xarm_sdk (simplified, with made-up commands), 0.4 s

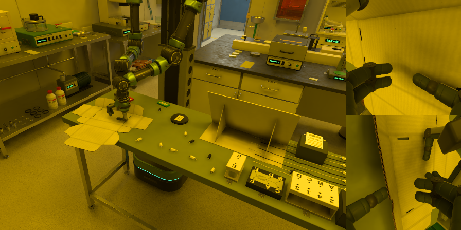R 440 -70 907, 49 10 -87, 85 17 50, 37, tips 0 -30 131, 12 25 130, -12 25 130. L 535 -44 863, 9 -53 -84, -10 83 -54, 30, tips 0 22 126, 12 -25 130, -12 -25 130. Base. Camera 1391 813 1608, -75 -41 -52, -50 87 4
right.set_servo_cartesian([440.3, -70.1, 907.1, 150.0, 0.0, 101.3])
right.set_gripper_position(252)
right.move_thumb(0.0, -29.7, 130.8)
right.move_index(11.5, 24.7, 130.4)
right.move_middle(-11.5, 24.7, 130.4)
left.set_servo_cartesian([534.7, -44.5, 862.6, -147.3, 1.1, -172.2])
left.set_gripper_position(202)
left.move_thumb(0.0, 22.3, 126.1)
left.move_index(11.5, -24.8, 130.4)
left.move_middle(-11.5, -24.8, 130.4)
base.move(0.0, 0.0, 0.0)

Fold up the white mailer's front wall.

right.set_servo_cartesian([445.7, -69.3, 913.0, 150.1, 0.0, 101.2])
right.set_gripper_position(143)
right.move_thumb(0.0, -23.0, 127.7)
right.move_index(11.5, 25.0, 130.6)
right.move_middle(-11.5, 25.0, 130.6)
left.set_servo_cartesian([524.7, -45.0, 844.7, -146.0, 0.0, -172.0])
left.set_gripper_position(378)
left.move_thumb(0.0, 49.2, 135.1)
left.move_index(11.5, -25.1, 130.5)
left.move_middle(-11.5, -25.1, 130.5)
base.move(0.1, 0.0, 0.0)
